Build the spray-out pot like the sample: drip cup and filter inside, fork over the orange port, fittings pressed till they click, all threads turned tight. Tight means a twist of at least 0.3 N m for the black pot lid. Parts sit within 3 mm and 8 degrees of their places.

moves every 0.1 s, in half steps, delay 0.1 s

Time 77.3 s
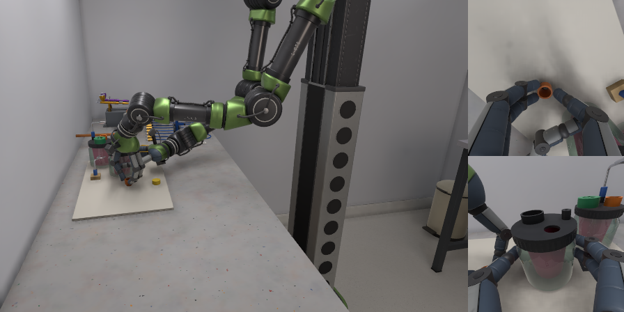C520 R409603518407517467467500594077t500454645i512548646m488548646e517555599 L419608494500600500408500540019t500519646i512483647m488483647e521549496

Lt500498499i500502499m500502499
L502496501t500494498i500505498m500505498
L502478501t500490495i500507496m500507496
L499452502t500488495i500509496m500509496
L498418508500504500500i500509497
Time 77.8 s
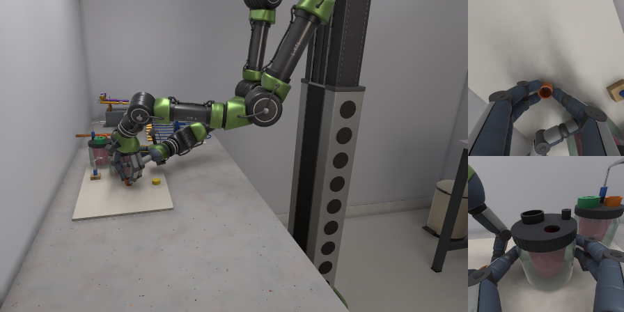C520 R409603517407517467467500594077t500454645i512548646m488548646e517556599 L419607494500600500408500540016t500518645i512485647m488485647e521549496

L495392517500510500500
L490380539500522500500t500490497
L485384562500534500500
L477406589501548498500
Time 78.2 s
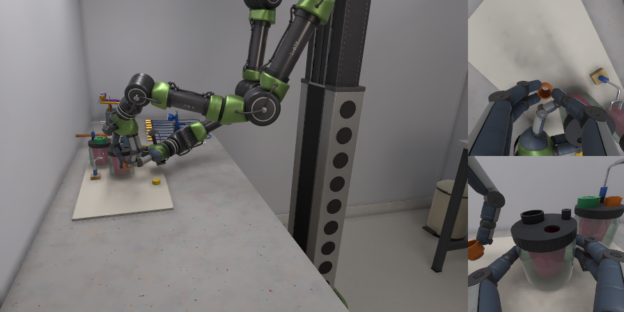C520 R409603517407517467467500594077t500454645i512548646m488548646e517555599 L418592496500600500410500544015t500517645i512485647m488485646e520548496

L472432606501558498500
L469458608501558498500
L473478596500552500500
L481504569502538501500
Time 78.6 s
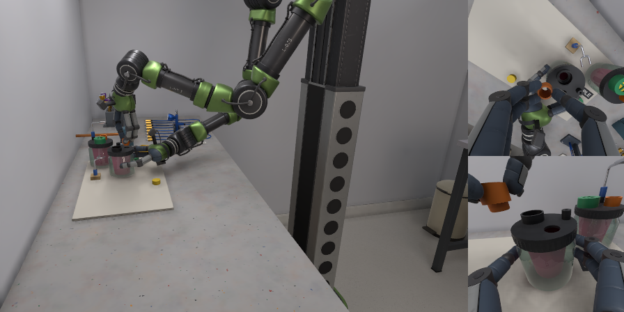C520 R409603518407517467467500594077t500454645i512548646m488548646e517555599 L414579512500600499427501569015t500517645i512485647m488485646e510544500

L489522543502524501500
L496534520
L500534506
L502524501
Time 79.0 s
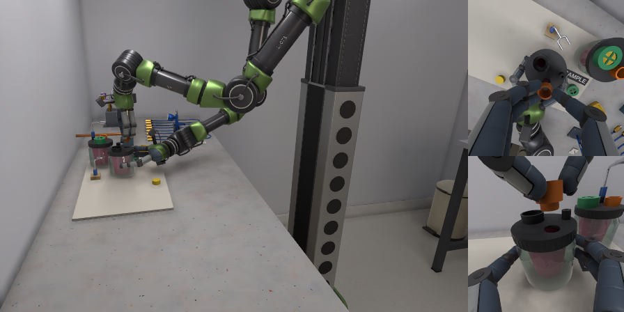C520 R409603518407517467467500594077t500454645i512548646m488548646e517556599 L411581521500600500440500580015t500517645i512485647m488486646e506541502

hold
hold
hold
hold
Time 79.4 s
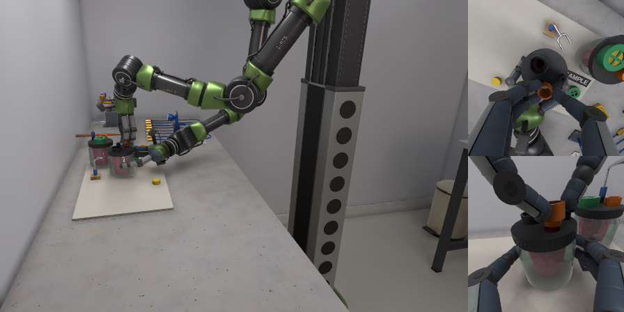C520 R409603518407517467467500594077t500454645i512548646m488548646e517556599 L411584521500600500441500580015t500517645i512485647m488485646e507541502

hold
L502504499t500486494i500512495m500511496
L501508496t500476488i500521491m500519492
L501512496t500467480i500528485m500527486
L501516498m500528486
L502520499t500469482i500529485
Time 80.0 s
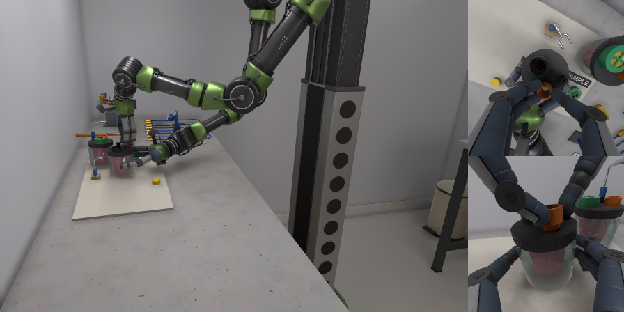C520 R409603518407517467467500594077t500454645i512548646m488548646e517556599 L411586521500600500440500580013t500515644i512485646m488486646e507542502

L502526501
L502530499
L502534499
L505534497t500469482i500527487
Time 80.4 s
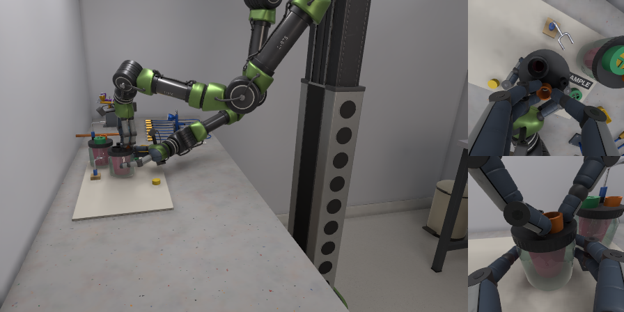C520 R409603518407517467467500594077t500454645i512548646m488548646e517555599 L411588521500600500440500580012t500515643i512485646m488486646e507542502

L503530497
L503518497
L503506497
L503504497
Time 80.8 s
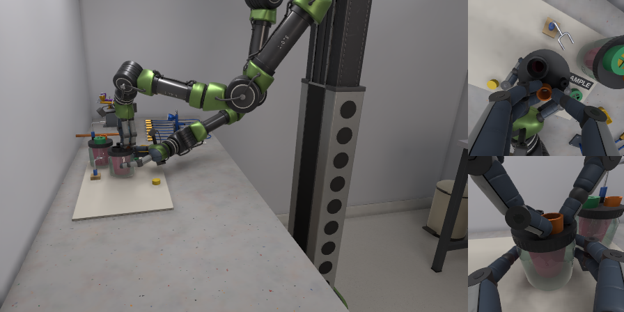C520 R409603518407517467467500594077t500454645i512548646m488548646e517555599 L411588521500600500441500580012t500515643i512486646m488486646e507541502

hold
hold
hold
L503504497t500483493i500514495m500515495
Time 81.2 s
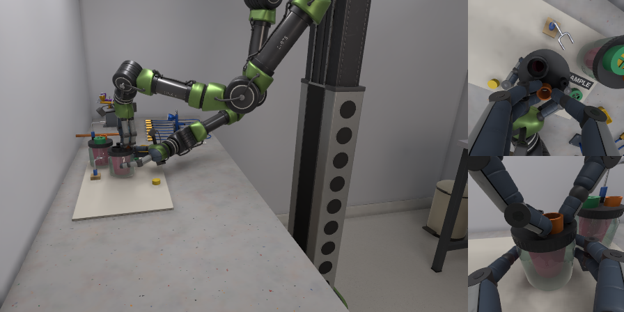C520 R409603518407517467467500594077t500454645i512548646m488548646e517556599 L411588521500600500441500580014t500516644i512485646m488485646e507542502

L503502497t500499500i500501500m500501500
L503500497t500501500i500499500m500499500
L502496499t500502500i500497500m500497500
L502476499t500502500i500496500m500496500
L507454496500496500500t500508500i500490500m500490500
L529442480499482502500t500511500i500489500m500489500
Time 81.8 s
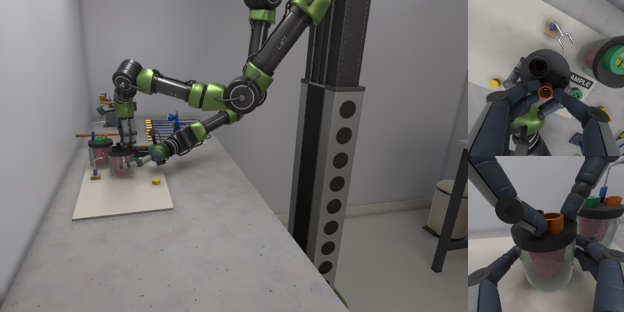C520 R409603517407517467467500594077t500454645i512548646m488548646e517556599 L411586521500600500440500580020t500519644i512482646m488482646e507542502

L557452457500462500500t500509501i500492500m500492500
L587488434500444500500t500504501
L605524421500430500500
L611558417500426500500m500499500
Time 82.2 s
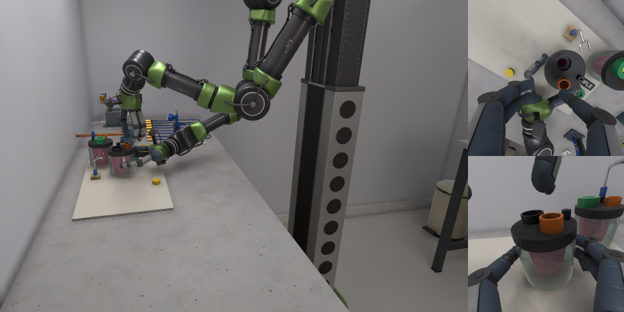C520 R409603518407517467466500594077t500454645i512548646m488548646e517556599 L420580514500600500424500566038t500529645i512473646m488473646e514546500

L606576419500428500500
L584590436500442500500
L562596454498458499500
L537590474498476499500
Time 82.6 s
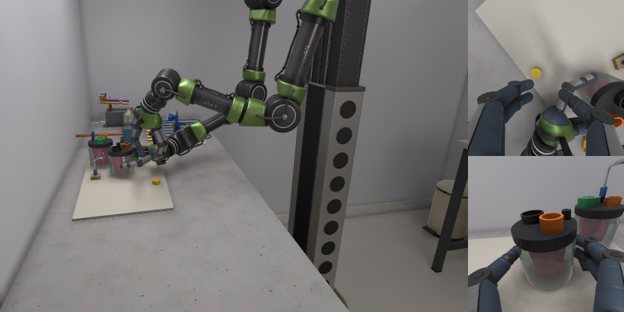C520 R409603518407517467467500594077t500454645i512548646m488548646e517556599 L436593501500600501405500532039t500528645i512473646m488473646e536554498

L521576487
L507550496
hold
L502508501
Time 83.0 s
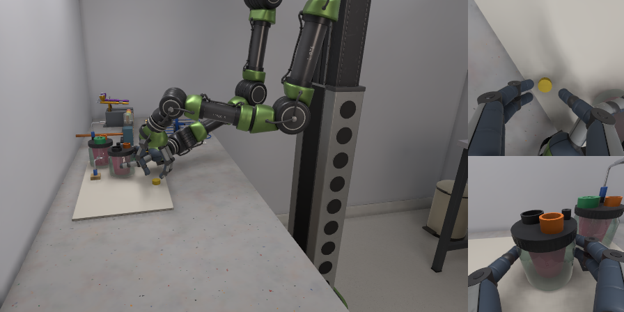C520 R409603518407517467467500594077t500454645i512548646m488548646e517555599 L439605499500600500403500525039t500528645i512473646m488473646e542555498

hold
hold
hold
L502508501t500495500i500505500m500505500
L500518500
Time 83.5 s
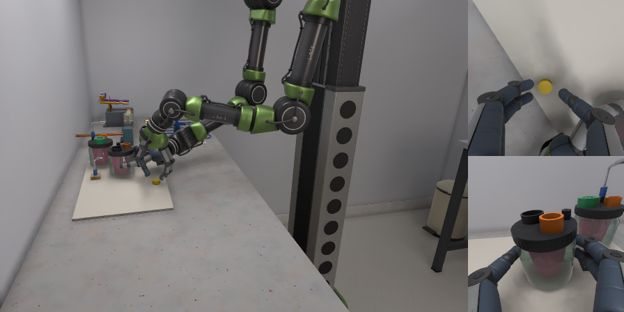C520 R409603518407517467467500594077t500454645i512548646m488548646e517555599 L439605499500600500403500525039t500528645i512473646m488473646e543555498

L502524501t500495500
L500522500t500495500i500505500m500505500
L502514501t500495500i500504500m500504500
Lt500495500i500504500m500504500
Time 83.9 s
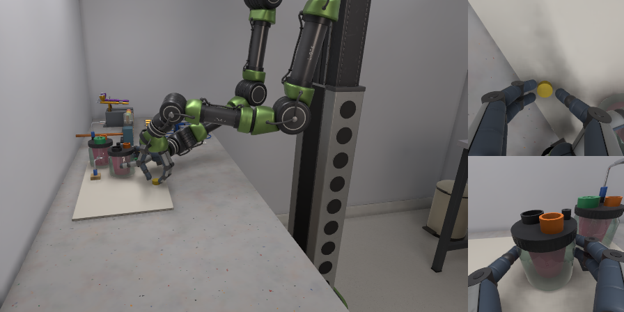C520 R409603518407517467467500594077t500454645i512548646m488548646e517555599 L439608499500600500403500525028t500523645i512478646m488478646e543555498

L502502501t500495500i500504500m500504500
Lt500495500i500504500m500504500
Lt500501500i500499500m500505500
L500496500t500497498i500502499m500502499
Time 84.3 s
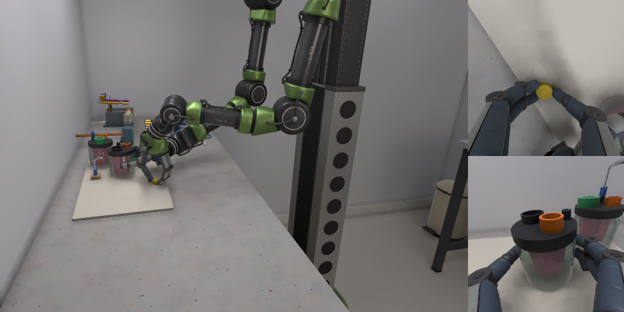C520 R409603518407517467467500594077t500454645i512548646m488548646e517555599 L439609498500600500403500525019t500518646i512482647m488481647e543555498

L500476500t500494497i500504498m500504498
L495448503t500491497i500506498m500504498
L478418510500506500500t500494498i500504499m500504499
L456398520500512500500
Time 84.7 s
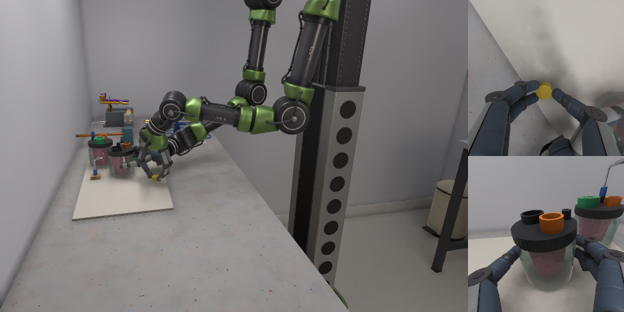C520 R409603517407517467467500594077t500454645i512548646m488548646e517555599 L439605499500600500403500525018t500517645i512482646m488482646e542555498

L428398532500520500500
L406406541500524500500i500505499
L392416547500528500500m500505498
L387424549500530500500
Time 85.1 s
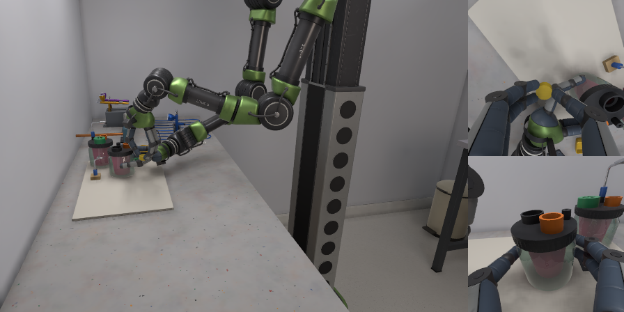C520 R409603518407517467467500594077t500454645i512548646m488548646e517555599 L427589504500600500407500536018t500517645i512482646m488482647e530552499

L394434545500528500500
L409448539500526500500t500494498
L432476530502518501500i500505498
Rt500524496m500480500 L456504520502512501500
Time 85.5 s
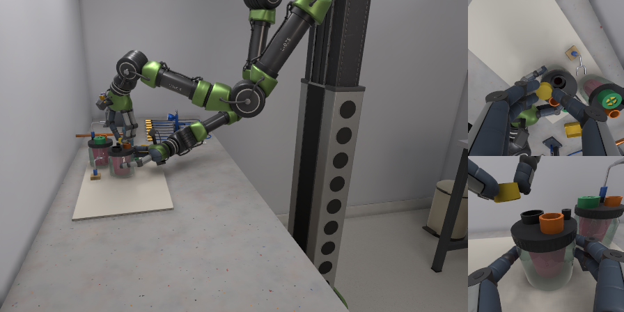C520 R409603518407517467467500594077t500454645i512548646m488548646e517556599 L410579511501600499413501550018t500517645i512482646m488482646e511544500

L478526510i500506498m500505498
L493532504m500506498
L499524502499502502500
Lt500493498
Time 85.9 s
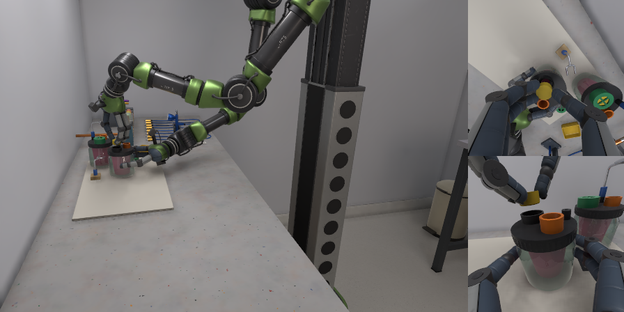C520 R409603518407518467467500594077t500454645i512548646m488548647e517556599 L405582513501600500415500553018t500517645i512482646m488482646e505541501

L502504501
hold
hold
hold
L501502498
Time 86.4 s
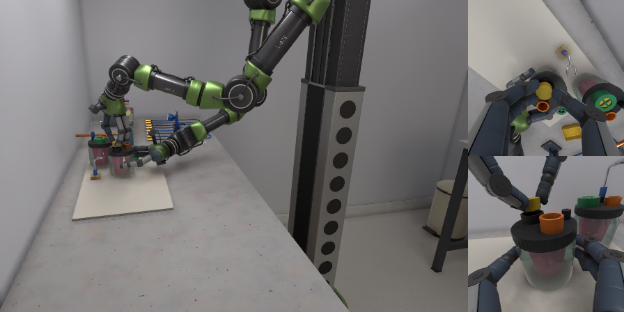C520 R409603518407518467467500594077t500454645i512548646m488548647e517556599 L405584513500600500416500554018t500517645i512482646m488482646e506541501

L501504498
L501508498
L500508500
hold
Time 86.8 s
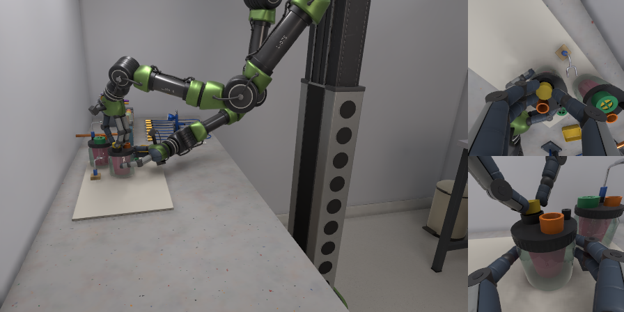C520 R409603518407518467467500594077t500454645i512548646m488548647e517556599 L405585513500600500416500554018t500517645i512482646m488482646e506541501

hold
L502500501
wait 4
L502500499
hold
hold
L504498501t500497499i500503499m500503499
L504496501t500501500i500501500m500501500
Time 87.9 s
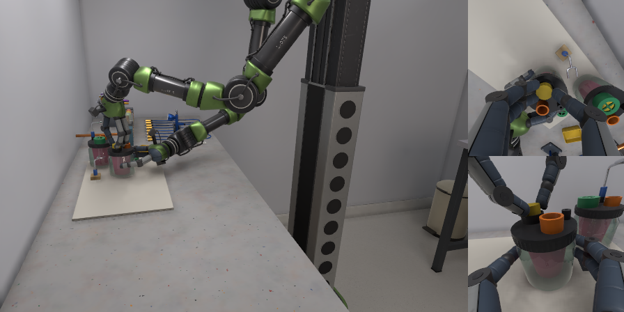C520 R409603518407518467467500594077t500454645i512548646m488548647e517556599 L405585512500600500416500554018t500517645i512482646m488482646e506541501

L502492501t500502500i500498500m500498500
L502488501t500502500i500497500m500497500
L501472504t500503500i500495500m500496500
L504458516t500508500i500492500m500492500
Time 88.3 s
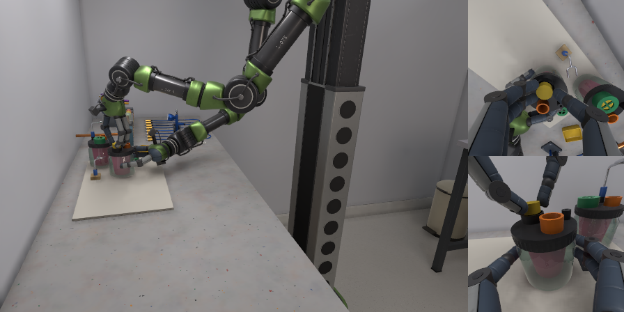C520 R409603518407518467467500594077t500454645i512548646m488548647e517556599 L405584513500600500416500554022t500519645i512480646m488480646e506541501

R501496502 L505462552500498500500t500515500i500487500m500487500
R504492501 L508480590
R509492498 L511502622500498500500
R517492493500498500500 L513520638500498500500
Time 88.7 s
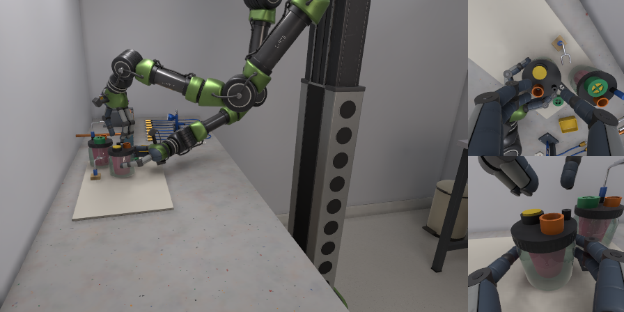C520 R409602518407518467467500594077t500454645i512548646m488548647e518556599 L406579522500600500415500553048t500533645i512468646m488468646e505541503

R527494485499496502500 L514550632
R537494480499496502500 L511576614
R540494477499496502500 L511596581
R538496478500496500500 L508602550
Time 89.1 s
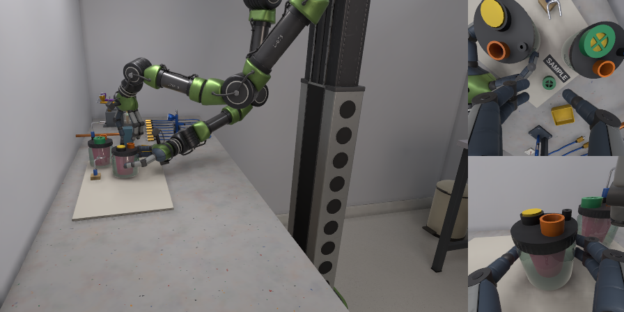C520 R413602515408517466465500594077t500454645i512548646m488548647e519556600 L407588542501600500415501552051t500535645i512466646m488467646e506540511

R529500481500496500500 L505592525
R521502487 L503574509
R511504493 L503544503
R507506498
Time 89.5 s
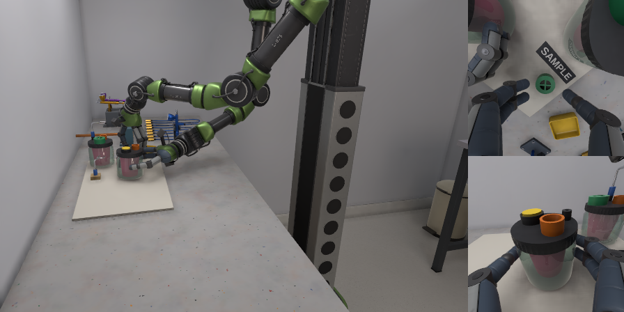C520 R418602513408518464464500593077t500454645i512548646m488548647e521556601 L408603547501600500415501552051t500535645i512466646m488467646e505539514

L504506499
hold
hold
L501498498500498500500
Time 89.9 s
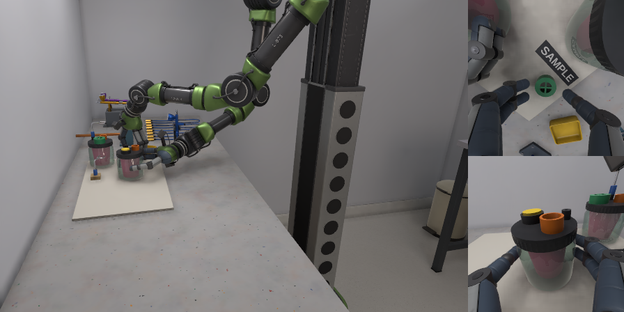C520 R418603512408517464463500593077t500454645i512548646m488548647e521556601 L408605547500600500415500552051t500535645i512466646m488467646e506539514

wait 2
L502498501
hold
L502504501t500495500i500505500m500504500
L502514501
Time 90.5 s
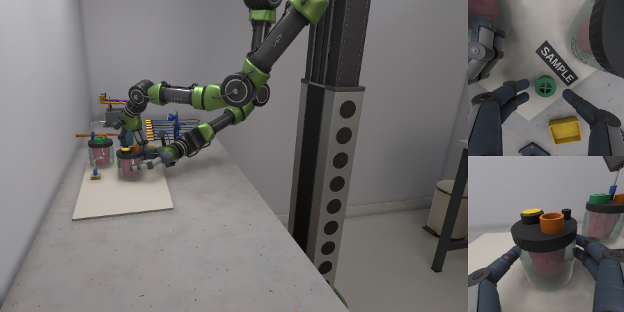C520 R418603512408517464463500593077t500454645i512548646m488548647e521556601 L408605547500600500414500552051t500535645i512466646m488467646e505539514

L502522501m500504500
L502524501t500496500i500505500m500504500
L502518501t500496500i500505500m500504500
Lt500496500i500505500m500504500
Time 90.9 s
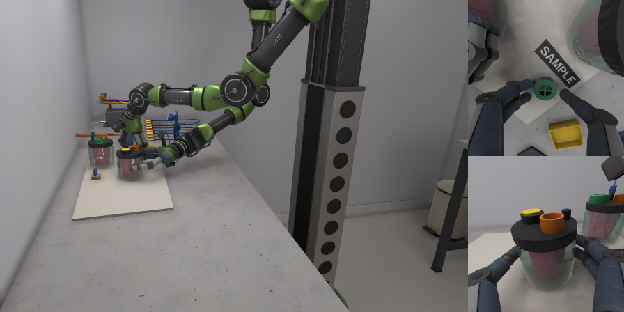C520 R418603512408517464463500593077t500454645i512548646m488548647e521556601 L408608547500600500414500552042t500530645i512471646m488470646e505539514

Lt500496500i500505500m500504500
Lt500496500i500505500m500504500
Lt500499500i500501500m500504500
Lt500501500i500499500m500504500
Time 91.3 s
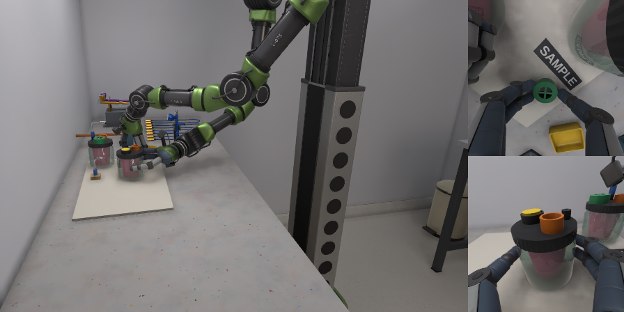C520 R418603512408517464463500593077t500454645i512548646m488548647e521556601 L408609547500600500414500552033t500526645i512476647m488475646e505539515

L502486499t500498500i500502500m500501500
L502460499t500493498i500506498m500502499
L503426490t500490498i500507499m500504499
L505394476500496500500t500493498i500505499m500504499
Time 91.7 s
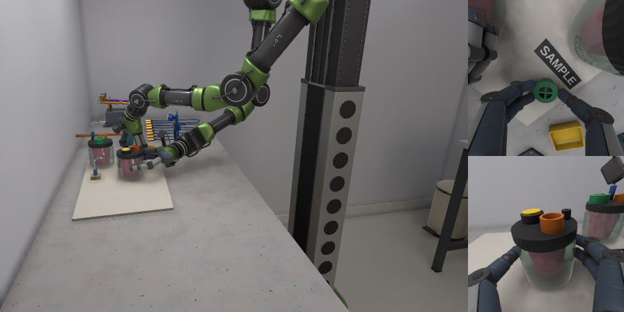C520 R418603512408517464463500593077t500454645i512548646m488548647e521556601 L408607547500600500414500552032t500526645i512476647m488476646e505539514

L511380451500492500500t500493498i500506499m500505499
L516380421500488500500t500493498i500508498m500506499
L522402392500484500500t500492497i500509497m500507498
L525428370500480500500t500491497i500510497m500508498
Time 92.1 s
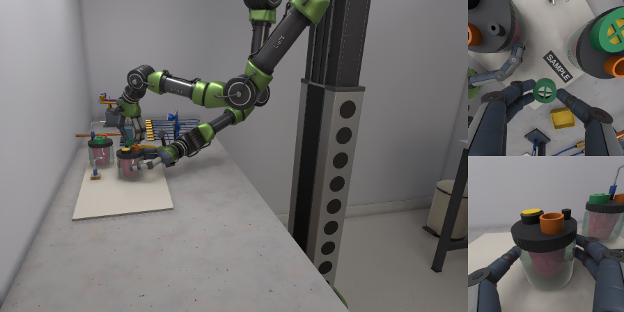C520 R418603512408517464463500593077t500454645i512548646m488548647e521556601 L409589541500600500413500549031t500524645i512476647m488476646e508541511

L527452362500478500500
L525466368500478500500i500509498
L522482387499482498500
L518496413499486498500
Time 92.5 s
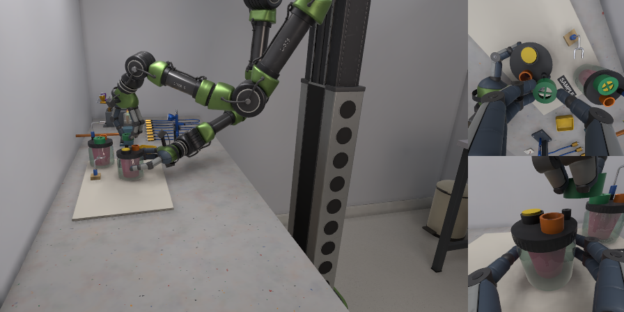C520 R418603512408518464463500593077t500454645i512548646m488548647e521556601 L413579519499600501408499538030t500524645i512477647m488476646e513545504

L513514443498490499500
R502500501 L507526471
L503526489
hold
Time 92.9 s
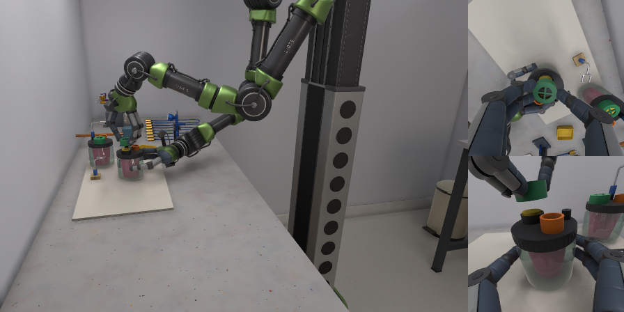C520 R418603512408518464463500593077t500454645i512548646m488548647e521556601 L415580508500600500405500532030t500524645i512477647m488476646e515546500

hold
L502502501
hold
hold
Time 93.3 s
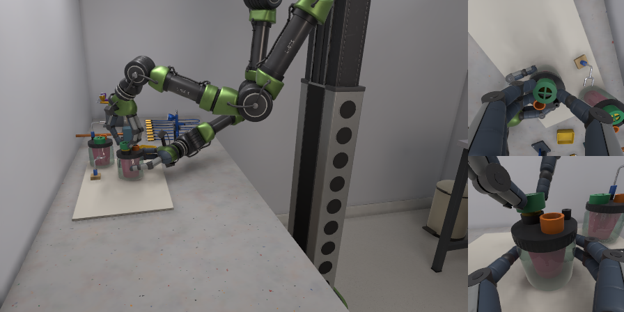C520 R418603512408518464463500593077t500454645i512548646m488548647e521556601 L415583507500600500405500531030t500524645i512477647m488476646e516547500

L500500500500496500500
L500502500500492500500
R502502501 L500506500500492500500
R502504501 L500510500500494500500
L502512501
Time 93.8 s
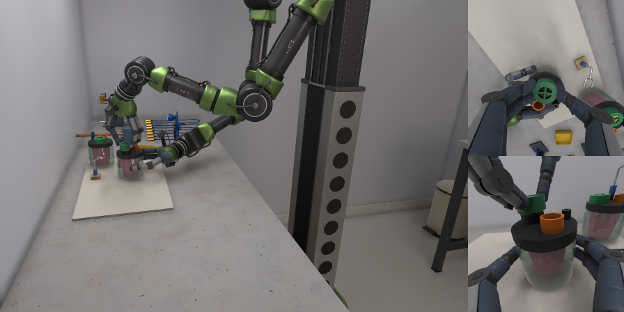C520 R418603512408518464463500593077t500454645i512548646m488548647e521556601 L414583507500600500404500528030t500524645i512477647m488476646e516547500

L502512501
hold
L502508499
hold
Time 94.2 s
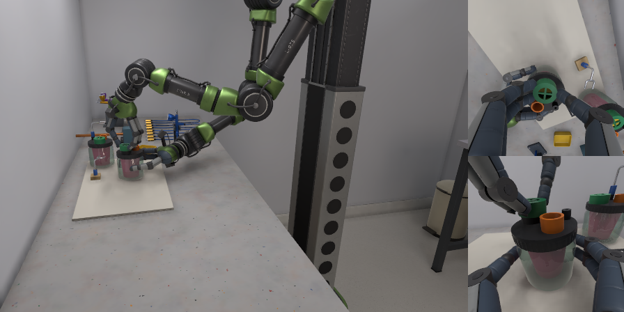C520 R418603512408517464463500593077t500454645i512548646m488548647e521556601 L414585507500600500404500527030t500524645i512477646m488477646e516547500

hold
hold
hold
L502506501t500482494i500515495m500514495
L502514501t500471487i500524490m500523491
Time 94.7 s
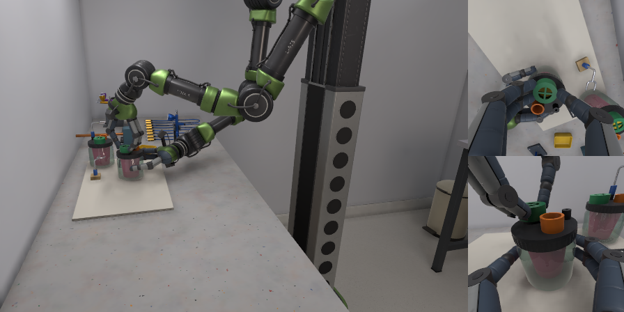C520 R418603512408517464463500593077t500454645i512548646m488548647e521556601 L414586507500600500404500527030t500524645i512477647m488477646e516547500

L502522501t500467484i500528488m500527489
L502526501t500467483i500528488
L502528501t500468484m500527489
L502534501501500498500
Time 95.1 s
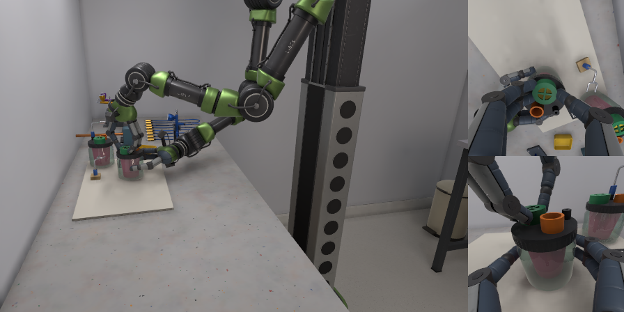C520 R418603512408517464463500593077t500454645i512548646m488548647e520556601 L414587507499600500404499527028t500522644i512478646m488477646e517547500

L502534501t500467483m500526490
L504530501
L504518499
L504506499
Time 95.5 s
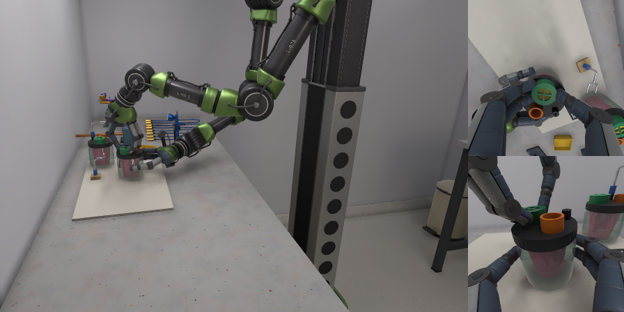C520 R418603512408517464464500593077t500454645i512548646m488548647e520556601 L414588507500600500404500527028t500522643i512477645m488477645e516546500

L504504499
hold
hold
hold
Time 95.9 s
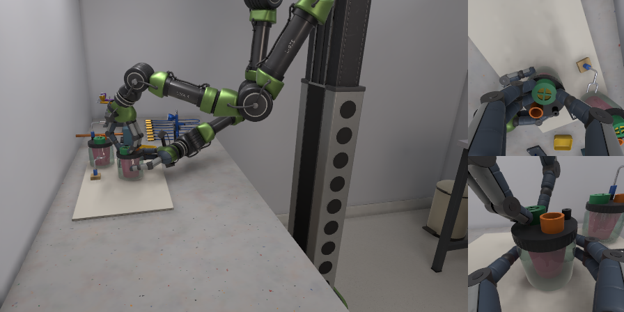C520 R418603512408517464463500593077t500454645i512548646m488548647e520556601 L414588507500600500404500527028t500522643i512477646m488477645e516547500

L504504501t500475489i500522492m500521493
Lt500491497i500508498m500507498
L504500501t500501500i500499500m500499500
L504496501t500502500i500498500m500498500
L504484501t500502500i500497500m500497500
R502502501 L502470501t500503500i500496500m500496500
R502498501 L496452501i500497500m500497500
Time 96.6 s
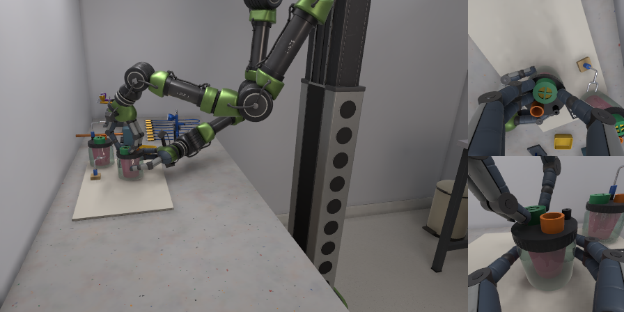C520 R418603512408517464463500593077t500454645i512548646m488548647e521556601 L414587507500600500404500527035t500526644i512474646m488474645e516547500

R502494501500498500500 L486444498i500497500
R500492500500492500500 L465456498500504500500t500503501i500497501m500498501
R501492498500484500500 L445474496500506500500t500503502m500498501
R499494498499470502500 L430494496500506500500t500504502
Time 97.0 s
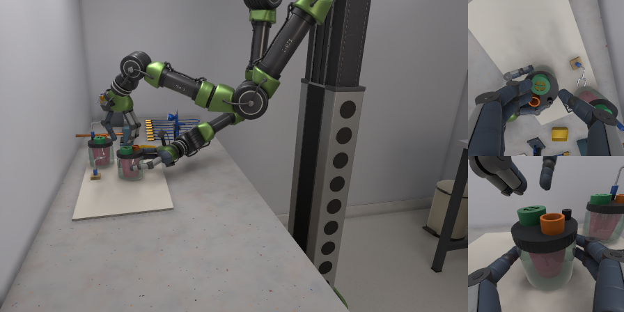C520 R418602512409518462461500592077t500454645i512548646m488548647e521556601 L411579507500600500404500528040t500528644i512471646m488471646e513545500

R497496495499460502500 L424502496500506500500
R497498495500454500500 L426508496500506500500m500499500
R499500496500452500500 L428512497499506502500t500501500
R499498496500454500500 L436522497499506502500
